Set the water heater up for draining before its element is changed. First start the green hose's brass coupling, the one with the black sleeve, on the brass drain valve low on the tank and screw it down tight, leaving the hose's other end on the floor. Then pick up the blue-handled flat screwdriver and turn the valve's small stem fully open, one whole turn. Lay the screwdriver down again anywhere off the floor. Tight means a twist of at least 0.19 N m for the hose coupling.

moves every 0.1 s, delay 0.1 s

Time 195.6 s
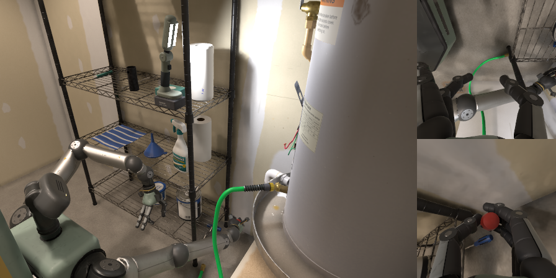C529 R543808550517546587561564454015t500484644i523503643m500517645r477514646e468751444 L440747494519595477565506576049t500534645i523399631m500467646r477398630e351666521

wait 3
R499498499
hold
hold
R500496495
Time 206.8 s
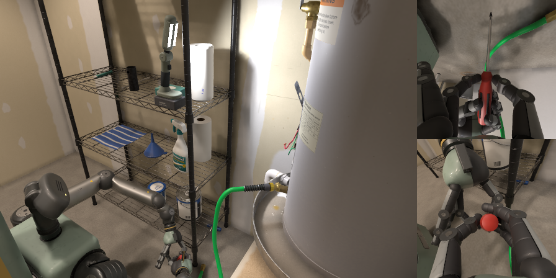C529 R468782465483548586598511514014t500484644i523501642m500516645r477514646e468750329 L463794469524575439587510547017t500519644i523403634m500483646r477402633e373709520

Li500507505r500506505
Li500507504r500507504
Li500507504r500505504
Li500505503r500505503
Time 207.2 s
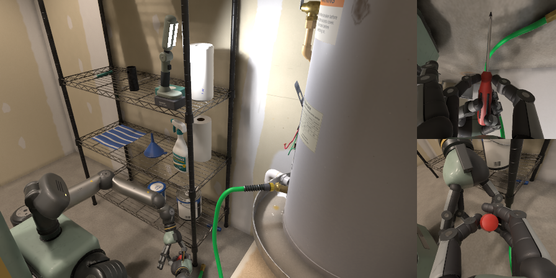C529 R468782465483548586598511514014t500484644i523501642m500516645r477514646e468750329 L463794469524575439587510548017t500518644i523412640m500483646r477411639e373709520

Lt500471485i500506503r500506503
Lr500504502
Lr500504502
Li500504502r500504502
hold
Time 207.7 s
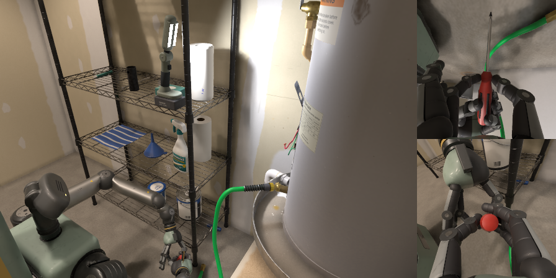C529 R468782465483548586598511514014t500484644i523501642m500516645r477514646e468750329 L463794469524575439587510548017t500518644i523419644m500483646r477417643e373709520

Rt500512496m500489496r500490496
Rt500504499m500496499r500497499 Lr500503501
Rt500499500m500501500r500501500
Ri500501500
Ri500502500m500501500r500501500
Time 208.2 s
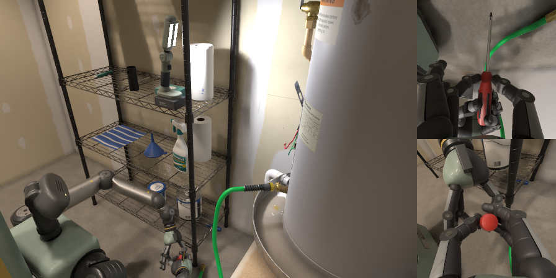C529 R468782465483548586598511514016t500483645i523501642m500517646r477514646e468750329 L463794469524575439587510547017t500518644i523422645m500483646r477421645e373709520

Rt500499500r500501500
Rt500497500i500504501m500503500r500503500
Rt500493499i500511502m500507500r500508500
Rt500488499i500520503m500511500r500512500
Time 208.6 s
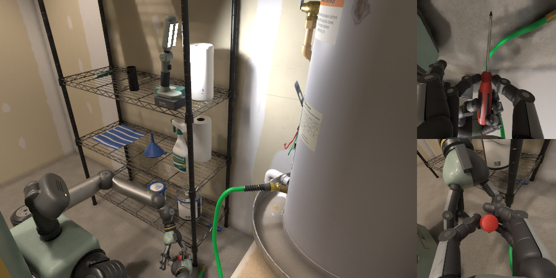C529 R468782465483548586598511514021t500480645i523504643m500519646r477517646e468750329 L463794469524575439587510547017t500518644i523422645m500483646r477422645e373709520

Rt500489500i500521503m500511501r500511501
Rt500493500i500516502
Ri500510501m500503500
Rr500501500
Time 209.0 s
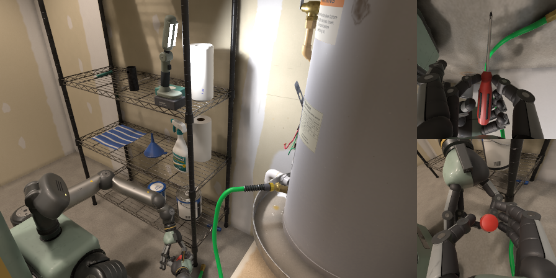C529 R468782465483548586598511514042t500470645i523525646m500530646r477528647e469750329 L463794469524575439587510547017t500518644i523422645m500483646r477422645e373709520

Rm500499500
hold
hold
R499499499506502502500
R500500498512504504500
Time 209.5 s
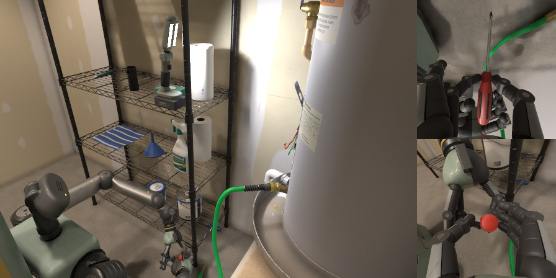C529 R468782465483547586598511514042t500470645i523528646m500529646r477529647e469750329 L463794469524575439587510547017t500518644i523422645m500483646r477422645e373709520

R501501497514505505500
R501500497515505505500
R500500498515505504500
R500502497515506504500
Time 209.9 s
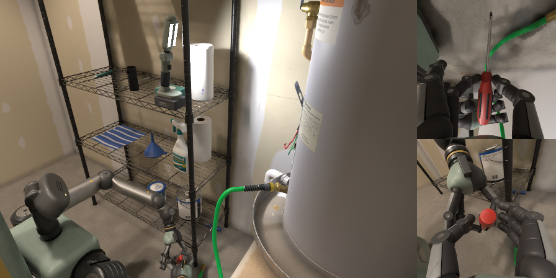C529 R469782464487527595598516509042t500470645i523529646m500529646r477529647e453759324 L463794469524575439587510547017t500518644i523422645m500483646r477422645e373709520

R500502497514506505500
R499502498514505505500
R499502498515505505500
R500502498515505505500
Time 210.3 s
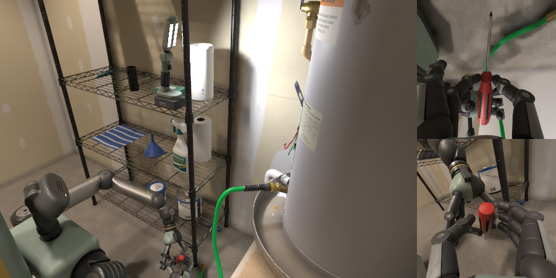C529 R469783463493505600598521505042t500470645i523529646m500529646r477529647e438766324 L463794469524575439587510547017t500518644i523422645m500483646r477422645e373709520

R500502499515505505500
R499502499515505504500
R499502499514505504500
R499502499513505504500
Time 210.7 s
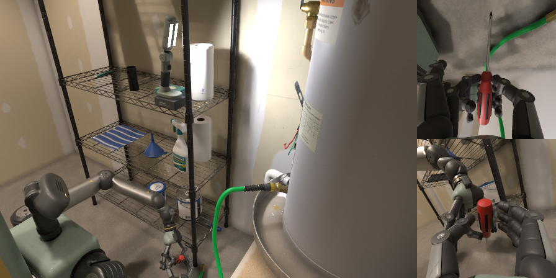C529 R469784462501483599596527503042t500470645i523529646m500529646r477529647e427772328 L463794469524575439587510547017t500518644i523422645m500483646r477422645e373709520

R498501500508503503500
hold
hold
hold
